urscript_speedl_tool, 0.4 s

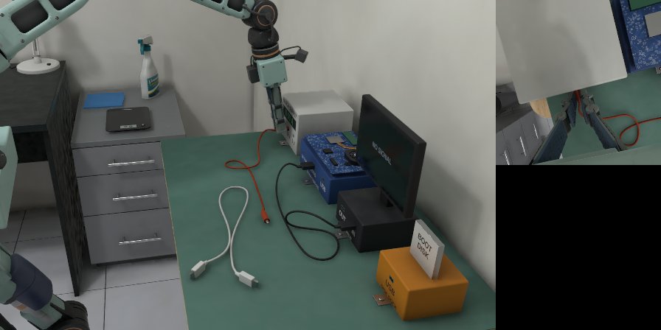R 83 530 1205, 20 98 4, 21 -1 -98, 10. Base. Camera 587, 0 47 88, 100 -1 0

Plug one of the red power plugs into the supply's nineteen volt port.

speedl(in_tool([0.000, 0.000, 0.000, 0.00, 0.00, 0.00]), a=5)
rq_move(208)
set_base([-0.001, 0.000, 0.001])
